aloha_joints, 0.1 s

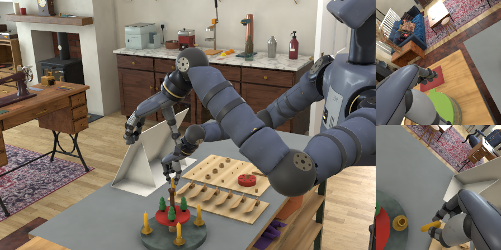R joints 35 34 -41 86 16 -78 62, 608 -284 145, -4 2 -100, 87 -49 -4, 2, tips 16 33 125, 17 56 126, 6 45 63, -10 43 56, -22 42 51. L joints 80 41 -46 91 68 -93 19, 611 225 521, 0 0 -100, -94 34 0, 96, tips 15 12 123, 21 -106 124, 4 -106 125, -13 -107 122, -28 -104 102. Torso joints 907. Base. Camera 511 1235 930, 2 -94 -35, -100 -1 -3
[1.405, 0.722, -0.796, 1.589, 1.180, -1.626, 0.328, 1.00, 0.015, 0.012, 0.123, 0.021, -0.106, 0.124, 0.004, -0.106, 0.125, -0.013, -0.107, 0.122, -0.028, -0.104, 0.102, 0.606, 0.588, -0.723, 1.502, 0.277, -1.354, 1.082, 0.02, 0.016, 0.033, 0.125, 0.017, 0.056, 0.126, 0.006, 0.045, 0.063, -0.010, 0.043, 0.056, -0.022, 0.042, 0.051, 0.907, 0.000, 0.000, 0.000]

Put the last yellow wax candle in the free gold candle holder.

[1.402, 0.723, -0.796, 1.592, 1.180, -1.624, 0.330, 1.00, 0.015, 0.012, 0.123, 0.021, -0.106, 0.124, 0.004, -0.106, 0.125, -0.013, -0.107, 0.122, -0.028, -0.104, 0.102, 0.646, 0.504, -0.766, 1.411, 0.244, -1.308, 1.072, 0.01, 0.019, 0.048, 0.120, 0.019, 0.040, 0.119, 0.006, 0.045, 0.062, -0.010, 0.043, 0.055, -0.021, 0.042, 0.051, 0.908, 0.000, 0.000, 0.000]
